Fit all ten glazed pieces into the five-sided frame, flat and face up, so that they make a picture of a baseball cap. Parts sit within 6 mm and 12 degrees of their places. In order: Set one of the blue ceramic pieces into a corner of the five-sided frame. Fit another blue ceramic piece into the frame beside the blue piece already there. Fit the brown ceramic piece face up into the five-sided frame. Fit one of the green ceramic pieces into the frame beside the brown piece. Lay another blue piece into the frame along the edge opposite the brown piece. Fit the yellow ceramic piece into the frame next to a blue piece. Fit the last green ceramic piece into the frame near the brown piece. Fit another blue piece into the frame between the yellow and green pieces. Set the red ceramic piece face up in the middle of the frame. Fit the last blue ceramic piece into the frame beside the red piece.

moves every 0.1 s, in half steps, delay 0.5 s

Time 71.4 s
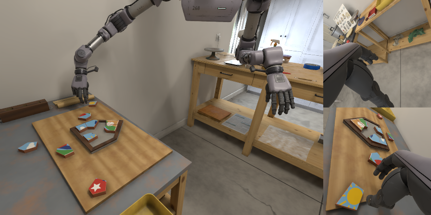C527 R392607481500600500515500401048t515515624i523578625m505578626r489540566l473538559e433508542 L622584422519598497521499598096t515512623i526395624m505394625r484394622l460398603e627544527

hold
hold
hold
R512508502t500497500i500503500m500504500
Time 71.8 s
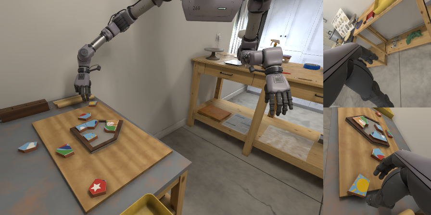C527 R392607486500600500513500401048t515515624i523578625m505578626r489540566l473538559e436508548 L620584421519598496524499597096t515512623i526395624m505394625r484394622l460398603e629544525

R520516503t500493500i501507500m500507500
R525524504i501507500m500507500
R522528502500502500500
R514528501
R506526502
R500520500
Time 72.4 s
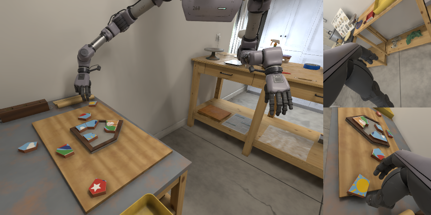C527 R393607486500600500513500401049t515515624i523579625m505579626r489540566l473538559e436508549 L619584421519598496524499597096t515512623i526395624m505394625r484394622l460398603e629544525

R500516500
hold
hold
hold
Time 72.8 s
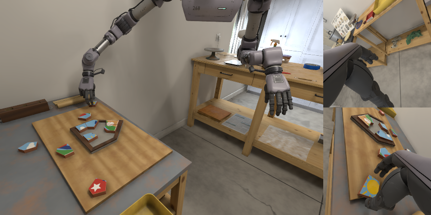C527 R397614486500600500512500401062t515508624i524585625m505585626r489540566l473538559e440514549 L620584421519598496524499597096t515512623i526395624m505394625r484394622l460398603e629544525

hold
Rt500503500i500498500m500498500
Rt500507500i500495500m500495500
Rt500510500i499492500m500491500
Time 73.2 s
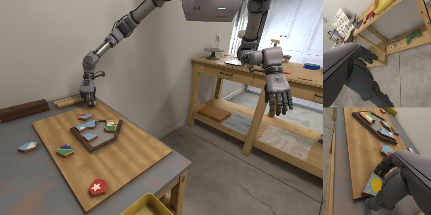C527 R397616487500600500512500401062t515508624i524585625m505585626r489540566l473538559e441516548 L620584421519598496524499597096t515512623i526395624m505394625r484394622l460398603e629544525

Rt500511500i499490500m500489500
Rt500509500i499489500m500493500
Rt501502500i500499500m500499499r500500499
Rt501508499i500499500m500499499r500500497l500500498
Rt501512498i500498499m500497498
Rt501511498i500496499r500500497l500500497
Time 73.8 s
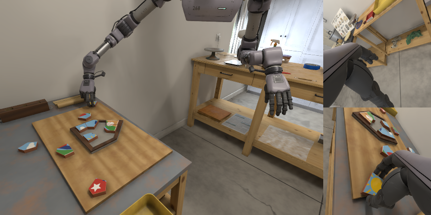C527 R397616487500600500512500401049t515516624i523579625m505579626r489540566l473538559e441516548 L620584421519598496524499597096t515512623i526395624m505394625r484394622l460398603e629544525

R500490500t501512498i499492499m500493499r500500497
R500478500m500492499l500500498
R500466497r500500497l500500498
R503460490500502500500r500500497l500500498
